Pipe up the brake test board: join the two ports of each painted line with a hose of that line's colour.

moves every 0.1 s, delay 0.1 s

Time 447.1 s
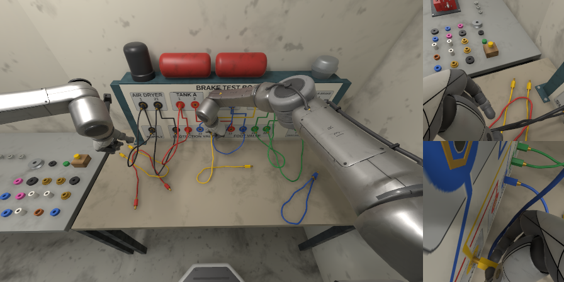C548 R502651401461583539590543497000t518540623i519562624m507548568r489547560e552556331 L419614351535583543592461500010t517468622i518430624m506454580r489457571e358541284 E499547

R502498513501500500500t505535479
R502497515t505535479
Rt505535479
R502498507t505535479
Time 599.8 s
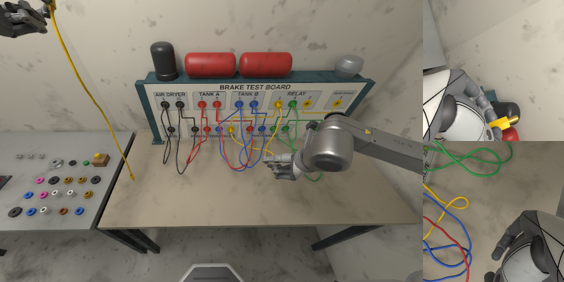C548 R549619329430556544562578499009t517533622i518569624m507547580r489544571e644570272 L419511354576509564554436446001t518462622i519438623m507452568r489453560e350514239 E499547

hold
hold
hold
hold
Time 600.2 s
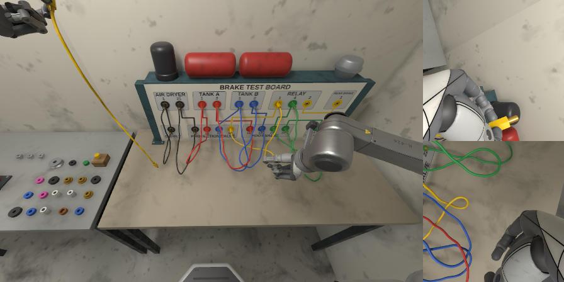C548 R549619329430556544562578499009t517533622i518569624m507547580r489544571e644570272 L419512354576509564554436446001t518462622i519438623m507452568r489453560e350514239 E499547

hold
hold
hold
hold
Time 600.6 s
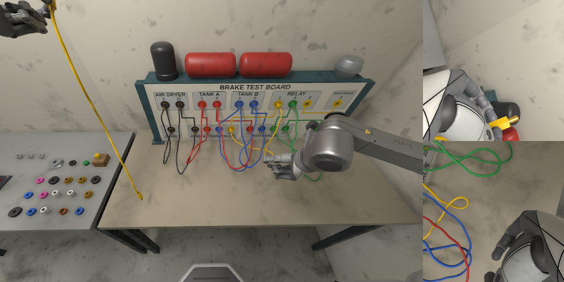C548 R549619329430556544562578499009t517533622i518569624m507547580r489544571e644570272 L419512354576509564554436446001t518462622i519438623m507452568r489453560e350514239 E499547

hold
hold
hold
hold
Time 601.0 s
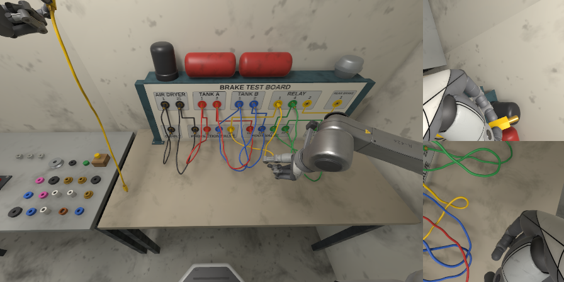C548 R549619329430556544562578499009t517533622i518569624m507547580r489544571e644570272 L419512354576509564554436446001t518462622i519438623m507452568r489453560e350514239 E499547

hold
hold
hold
Lt503480492
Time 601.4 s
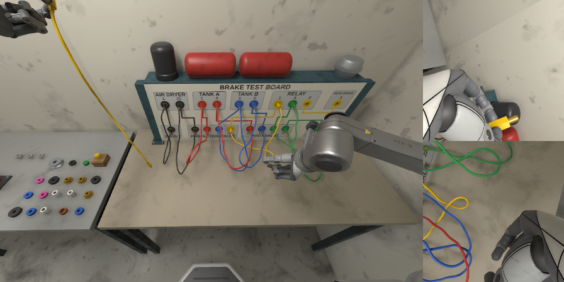C548 R549619329430556544562578499009t517533622i518569624m507547580r489544571e644570272 L420512354576509564554436446001t518462622i519438623m507452568r489453560e350514239 E499547

hold
hold
hold
hold
